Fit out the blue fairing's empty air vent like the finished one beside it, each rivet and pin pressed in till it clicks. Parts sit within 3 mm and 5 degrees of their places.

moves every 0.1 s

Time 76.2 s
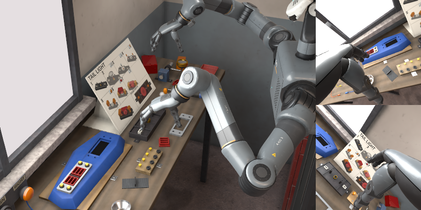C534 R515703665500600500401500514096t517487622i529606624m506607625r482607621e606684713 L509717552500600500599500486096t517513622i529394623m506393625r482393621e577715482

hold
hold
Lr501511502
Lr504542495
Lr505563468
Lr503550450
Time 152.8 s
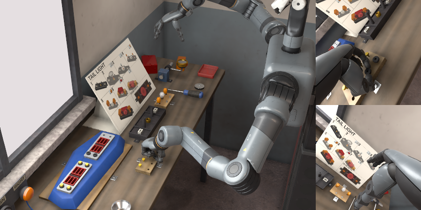C534 R518703694500600500404500529096t517487622i529606623m506607625r482607621e615684728 L503789589499600501565501424006t517471607i525440609m506457574r487460566e569727496

Lm500500497r500500497
L500499499t500496499i500503499m500500497
L500494499m500500497r500500497
L499487500i500504499m500500497r500500497
L498479501m500500497r500500497
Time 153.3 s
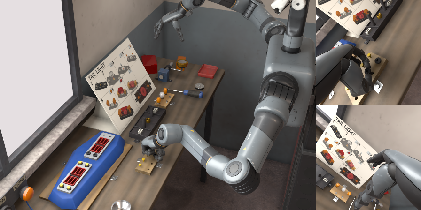C534 R518703694500600500404500529096t517487622i529606623m506607625r482607621e615684728 L502785588499600501565501424005t517470607i525441609m506457569r487460561e569726495

L492476504t501496500m500500497r500500497
L479478510t501496499m500500497r500499498
L467481515501500501500
L462485518
L461488518i500504499m500499499r500499499
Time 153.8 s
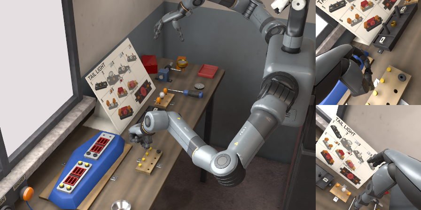C534 R518703694500600500404500529096t517487622i529606623m506607625r482607621e615684728 L488775595499600502565502424004t517469607i525441609m506457566r487459559e559724502

L461489518501500500500
L461491518501500501500
L460495518
L461498517501500501500
L463500516
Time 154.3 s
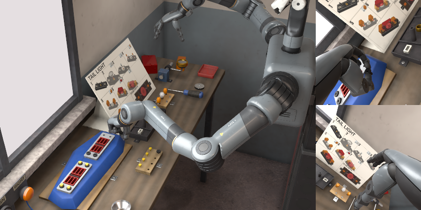C534 R518703694500600501404500529096t517487622i529606623m506607625r482607621e615684728 L466772605498600503564503423004t517469607i525441609m506456565r487458558e546724518

L468501514501500501500
L475502511
L483502507
L491501503
L498500501
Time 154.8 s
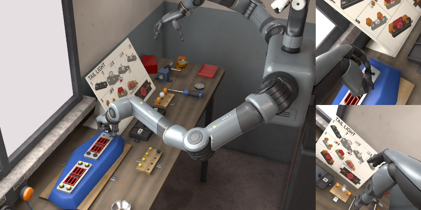C534 R518703694500600500404500529096t517487622i529606623m506607625r482607621e615684728 L456773610498600503564504423004t517469607i525441609m506456565r487458558e539723530

hold
hold
L500500500
L499502502
L498503502
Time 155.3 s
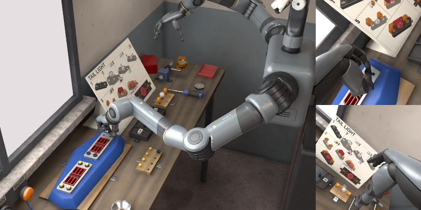C534 R518703694500600500404500529096t517487622i529606623m506607625r482607621e615684728 L456774610498600503564504423004t517469607i525441609m506456565r487458558e539723530

L499503501
L500503500
L501503500
L501504500
L500504500
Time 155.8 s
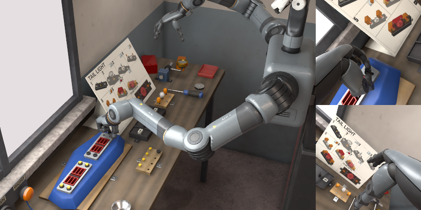C534 R518703694500600500404500529096t517487622i529606623m506607625r482607621e615684728 L456775610498600503564504423004t517469607i525441609m506456565r487458558e540724531

L500504500e499498499
L500503500
L500502500t502497499i500504497
L500502500
L500503500
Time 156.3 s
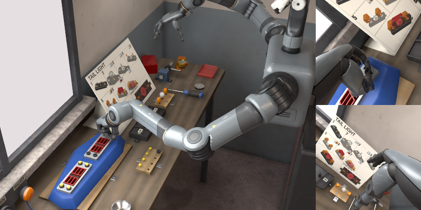C534 R518703694500600500404500529096t517487622i529606623m506607625r482607621e615684728 L456777610498600503564504423005t517470607i525442608m506456565r487458558e539723531

L500503500
L500503500
hold
hold
hold
Lt501498499i500502499
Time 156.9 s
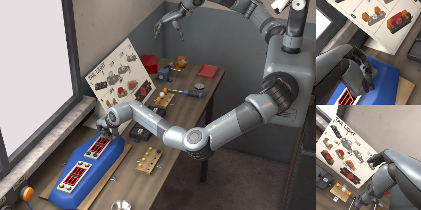C534 R518703694500600500404500529096t517487622i529606623m506607625r482607621e615684728 L456778610498600503564504423005t517470607i525441608m506456565r487458558e539724531

Lt500499500i500501500
Lt500501500i500499500
Lt500501500i500499500
Lt500502500i500498500
Lt500503500i500497500
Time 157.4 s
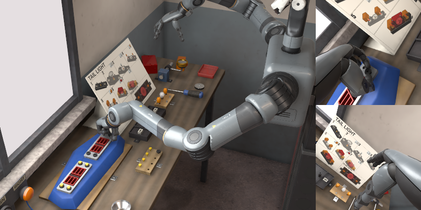C534 R518703694500600500404500529096t517487622i529606623m506607625r482607621e615684728 L456778610498600503564504423008t517472607i525439609m506456565r487458558e539724531

Lt500505500i500494500m500500502r500501502
Lt500502500m500500505r500501505
Lm500501507r500501506
Lm500500506r500501505
L500498500t500499500m500500504r500500504
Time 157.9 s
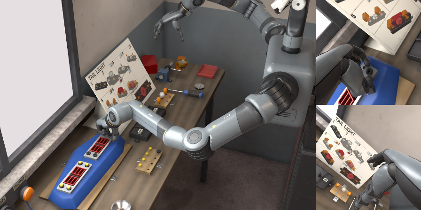C534 R518703694500600500404500529096t517487622i529606623m506607625r482607621e615684728 L456778610498600503564504423013t517475607i526434609m506456573r487460565e539724531

L500492500r500500502
L503486499m500500502
L512485497m500500501
L524489494
L536495490
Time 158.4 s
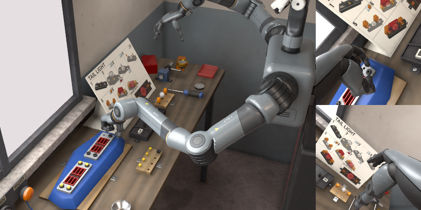C534 R518703694500600500404500529096t517487622i529606623m506607625r482607621e615684728 L463772609497600503564504424013t517474608i526434609m506456575r487460566e541723525

L545500488
L548503488499500499500
L549505488
L548508488499500499500
L547512488499500499500
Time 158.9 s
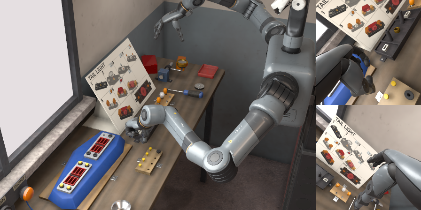C534 R518703694500600500404500529096t517487622i529606623m506607625r482607621e615684728 L489775601497600502565503424013t517474608i526434609m506456575r487460566e554726508

L546515487499500499500
L542518488
L531521492
L519522496499500499500
L509520498
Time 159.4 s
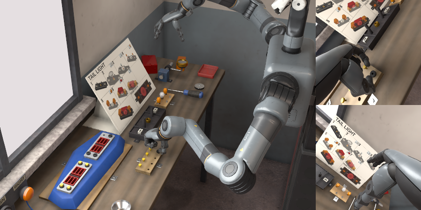C534 R518702693500600500404500529096t517487622i529606623m506607625r482607621e615684728 L506785597498600501565502424013t517474608i526434609m506456575r487460566e567729499

L503516499
L501512499
L500508500
L500503500
L500502500
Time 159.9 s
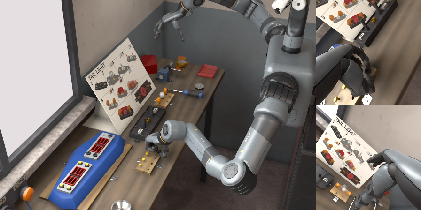C534 R518702693500600500404500529096t517487622i529606623m506607625r482607621e615684728 L506789597498600501565502424012t517474607i526434609m506456575r487460566e568731500

hold
hold
L499501500t501497501i500503501
Lt500496501i499504501
L499501500i499505500
Lt500497500i500505500
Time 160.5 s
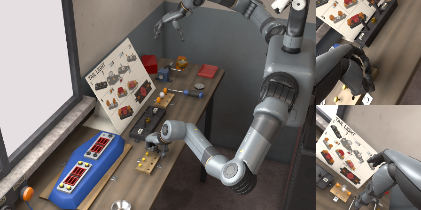C534 R518702694500600500404500529096t517487622i529606623m506607625r482607621e615684728 L506789597499600501565502424007t517471608i525438609m506456575r487460566e568731500

Li499505500
L499501500t500502500i500501500
Lt501500499i500502498m500500499
Lt501498499i500502498m500500497r500500497
hold
